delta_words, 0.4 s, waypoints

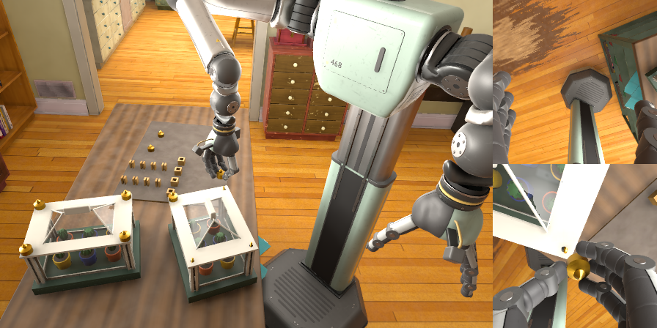R -29 645 783, -2 100 1, -72 -2 70, 20, tips 0 -16 144, 23 10 144, 0 22 147, -23 10 144. L 322 470 364, 1 100 0, -91 0 41, 126, tips 0 76 145, 23 -74 147, 0 -74 147, -23 -74 147. Base. Camera 847, 4 61 79, 100 -6 0

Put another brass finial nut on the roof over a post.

R near 1 ccw 3 close 15t500509496i500501500m500484495r500500500 L right 0 B500500500
